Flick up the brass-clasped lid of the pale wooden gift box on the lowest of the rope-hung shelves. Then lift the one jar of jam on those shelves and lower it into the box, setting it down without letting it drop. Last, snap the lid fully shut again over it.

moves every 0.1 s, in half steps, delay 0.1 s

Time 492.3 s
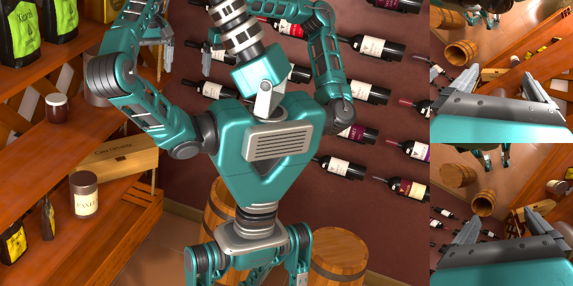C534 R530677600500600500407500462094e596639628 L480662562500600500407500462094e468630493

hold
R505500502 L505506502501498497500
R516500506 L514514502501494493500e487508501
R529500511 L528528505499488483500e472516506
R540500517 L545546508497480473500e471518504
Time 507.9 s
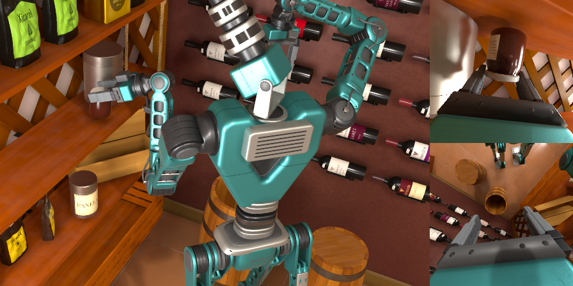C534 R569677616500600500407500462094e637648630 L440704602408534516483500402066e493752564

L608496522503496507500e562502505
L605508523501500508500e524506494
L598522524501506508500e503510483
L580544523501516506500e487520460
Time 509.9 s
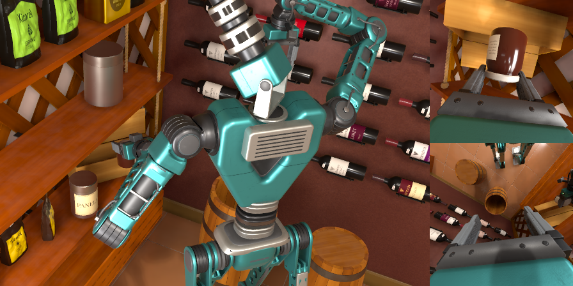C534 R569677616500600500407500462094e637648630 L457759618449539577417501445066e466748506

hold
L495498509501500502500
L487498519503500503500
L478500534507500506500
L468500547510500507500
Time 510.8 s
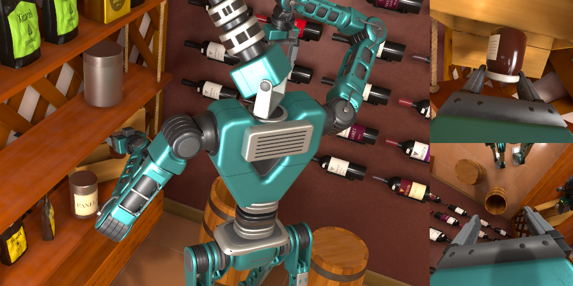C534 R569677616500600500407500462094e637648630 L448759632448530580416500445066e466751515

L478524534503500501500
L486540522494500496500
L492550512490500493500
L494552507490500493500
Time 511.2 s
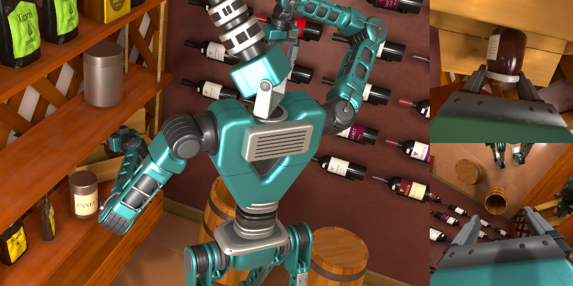C534 R569677616500600500407500462094e637648630 L443764640447528580417500445066e467752522

L496554506490500493500
L496550506490500493500
L497538503491500495500e507504510
L499526503
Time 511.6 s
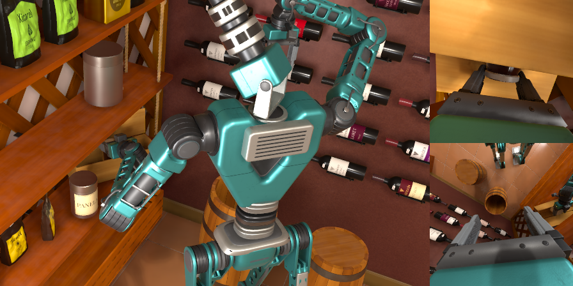C534 R569677616500600500407500462094e637648630 L441776642449537578417500445066e467752525

L500520500
L502514499
L502512499
L502510499
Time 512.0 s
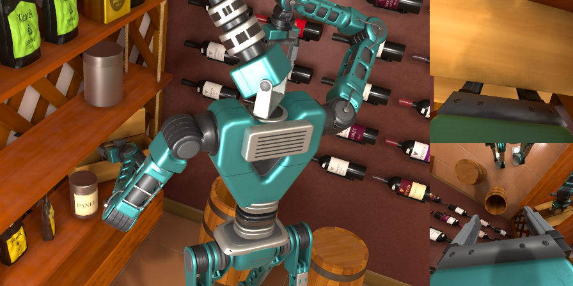C534 R569677616500600500407500462094e637648630 L441781642449539577417500445066e469753526

L499506498
hold
hold
hold
L500500500500500500511
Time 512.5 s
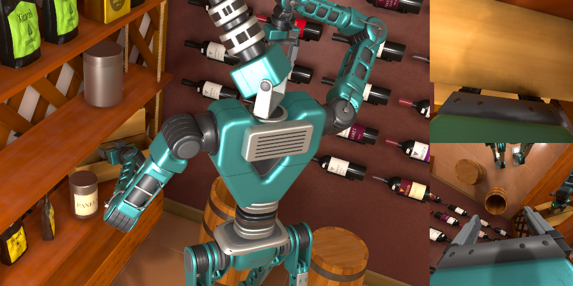C534 R569677616500600500407500462094e637648630 L441783642449538577416500445066e469754526

hold
hold
L500500500
L500498500
L500492500
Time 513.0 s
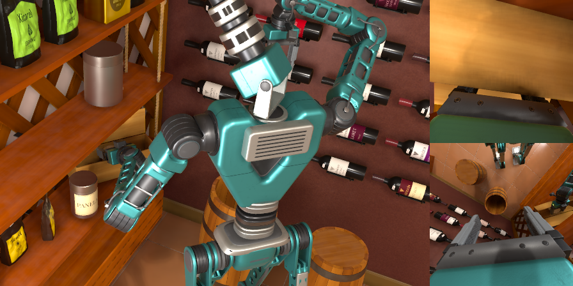C534 R569677616500600500407500462094e637648630 L441783642449538577416500445077e469754526

L501482497500500500472
L503464497
L504448498503500503500
L497438503513500510500
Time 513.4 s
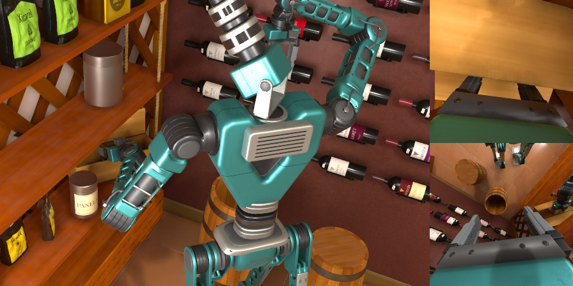C534 R569677616500600500407500462094e637648630 L442778642449538577416500445068e467753526

L494432507522500514500
L493428510527500516500e522512495
L494428511528500518500e526514499
L494434511525500517500e521512504
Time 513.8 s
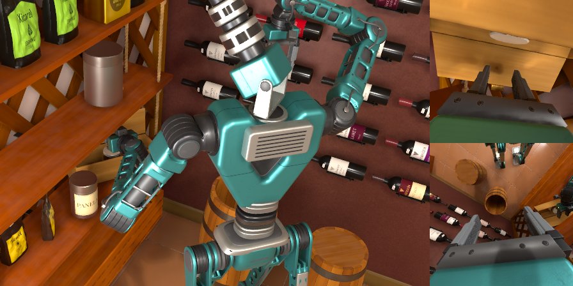C534 R569677616500600500407500462094e637648630 L441763643446522581417500445049e468753524

L492442512522500514500e518510507
L489458516516500511500e515508513
L488476518510500507500
L486490522506500504500
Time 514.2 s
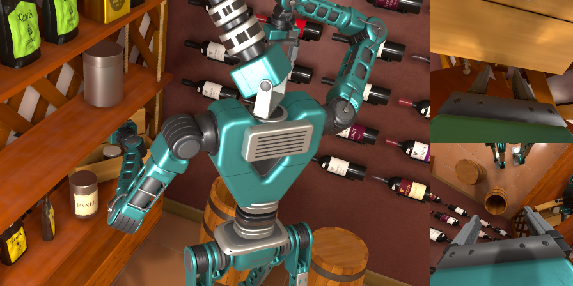C534 R569677616500600500407500462094e637648630 L439751646445503584416500445049e472755526

L486498522503500501483
L487500519
L489500516
L495502509
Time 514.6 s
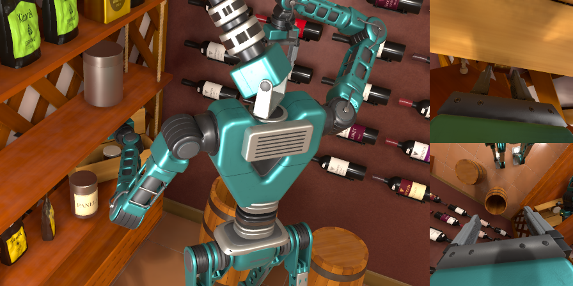C534 R569677616500600500407500462094e637648630 L436750650445500583417500445038e472755531

hold
hold
L498500501500500500496
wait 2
L502500495503500501500
L508500488503500503500
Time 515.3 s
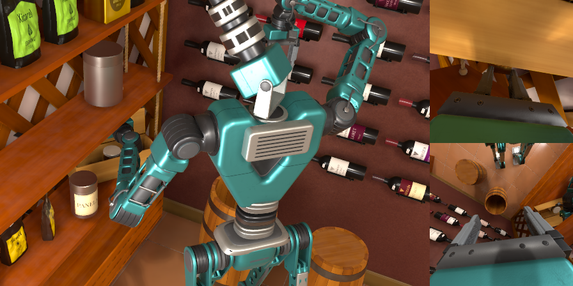C534 R569677616500600500407500462094e637648630 L435750651445500584416500445035e472755532

L514500476506500504500
L520500467509500505500
L524504461510498507500
L527510457511498506500
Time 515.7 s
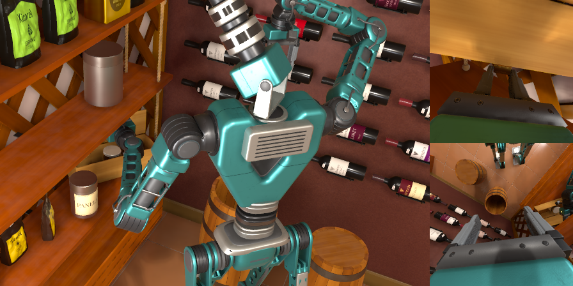C534 R569677616500600500407500462094e637648630 L438749647446493584416500446035e476757528

L529516456511500506500
L529524456509500505507
L527532457
L526538460500500500500
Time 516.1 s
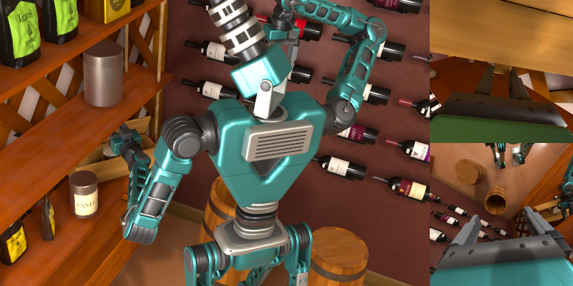C534 R569677616500600500407500462094e637648630 L444752637446482582416500445035e483759519

L523546463
L521552469
L517556475
L513558479
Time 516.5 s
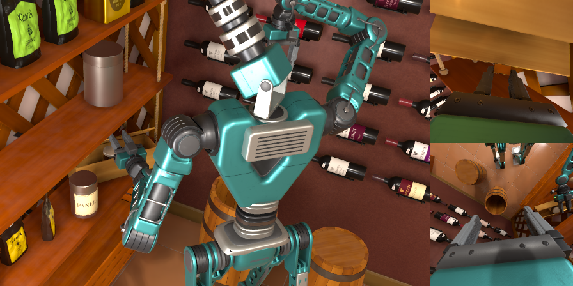C534 R569677616500600500407500462094e637648630 L450760629446481582416500445035e484758511

L509556485
L507552490
L503544497
L500536500
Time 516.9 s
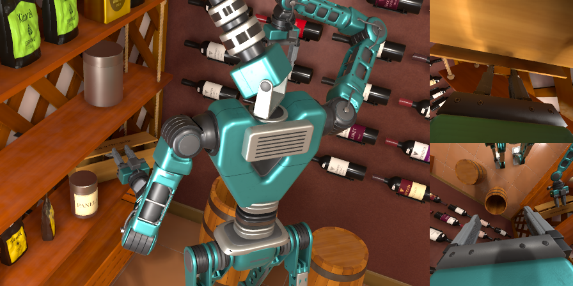C534 R569677616500600500407500462094e637648630 L453772625446482582416500445035e483758510

L500526500
L498518501
hold
hold
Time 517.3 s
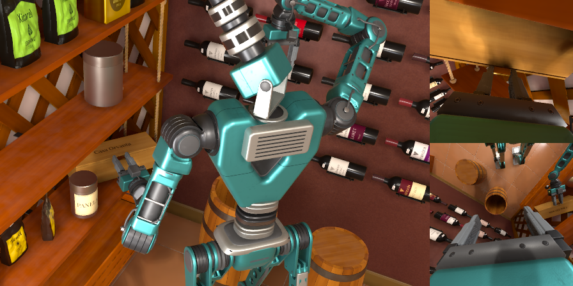C534 R569677616500600500407500462094e637648630 L453778624446482582416500445035e483758512

L499504503499500498506
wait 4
L499502503499500498512
L499500503
hold
L500498500500500500540
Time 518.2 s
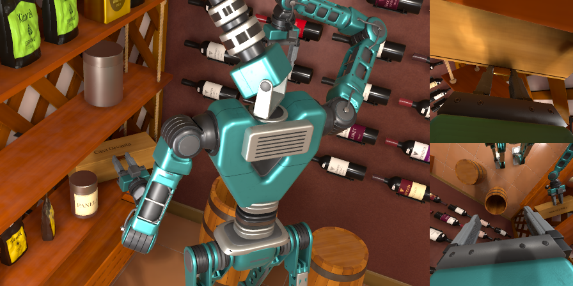C534 R569677616500600500407500462094e637648630 L453778624446482582416500445041e483758512

L505498491500500500540
L511498480497500499538
L522496466493500494500
L531494456486498489500e524488441
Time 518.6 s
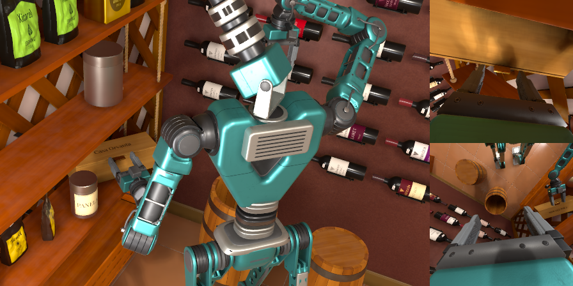C534 R569677616500600500407500462094e637648630 L454777623446483583416500445074e484758509

L532496453478498486500
L528496455473500484500
L527496457472500482500
L526494460472500482500
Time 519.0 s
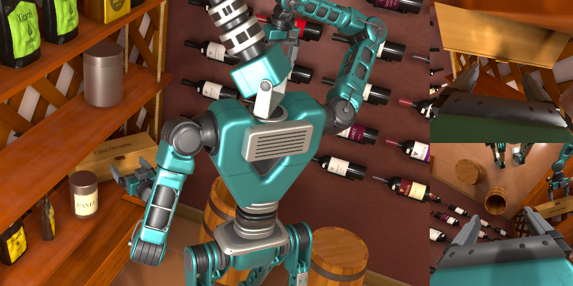C534 R569677616500600500407500462094e637648630 L461776612445502583417500445094e492755496

L522496471479500487500
L513500481486500493500
L507502490494500496500
hold
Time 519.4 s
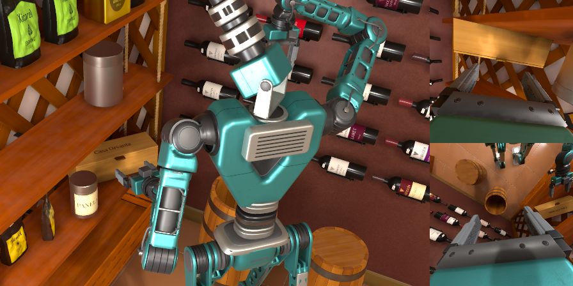C534 R569677616500600500408500462094e637648630 L465775606446521581417500445094e498752488

L500500500500500500500
hold
hold
hold
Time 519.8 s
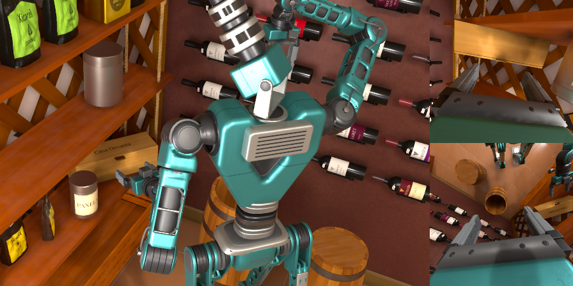C534 R569677616500600500407500462094e637648630 L466776605446522581416500445094e498751488

hold
hold
hold
hold
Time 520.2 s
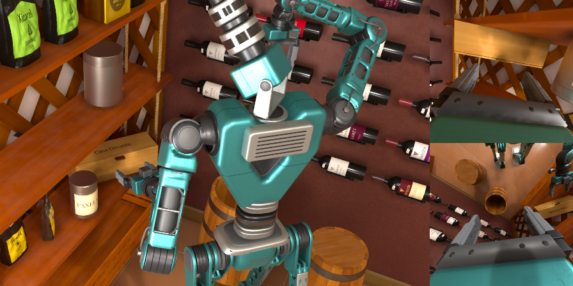C534 R569677616500600500407500462094e637648630 L465776605446522581417500445094e498751488

hold
hold
hold
hold
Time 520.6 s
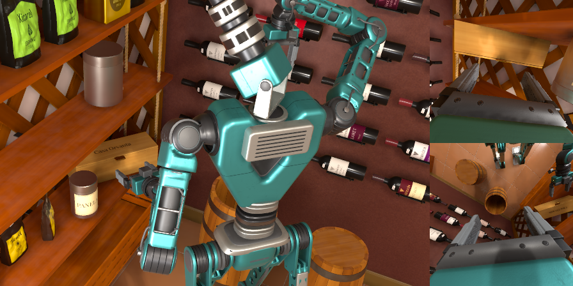C534 R569677616500600500407500462094e637648630 L465776605446522581417500445094e498751488

done
